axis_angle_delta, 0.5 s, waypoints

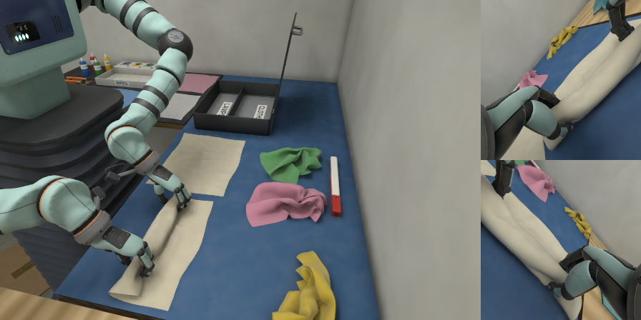R 371 -250 17, 0 0 -100, 100 2 0, 19, tips 13 24 104, 17 55 105, 3 57 105. L 366 -73 17, 0 0 -100, -100 -2 0, 19, tips 13 -25 104, 18 -56 105, 3 -56 105. Base. Camera 662 -528 527, -21 79 -58, 97 25 0

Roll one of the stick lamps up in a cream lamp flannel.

right position: 0.0 0.0 0.4; rotation: -0.04 1.00 -0.01 7.3; gripper: 0.4; thumb: 0.2 2.3 -0.9; index: -0.1 -1.5 -0.5; middle: 0.1 -0.8 -0.3
left position: 0.0 0.0 0.4; rotation: -0.04 1.00 -0.06 7.3; gripper: 0.4; thumb: 0.3 -2.3 -0.9; index: -0.1 1.5 -0.5; middle: 0.0 0.7 -0.3
base: 0.0 0.0 0.0
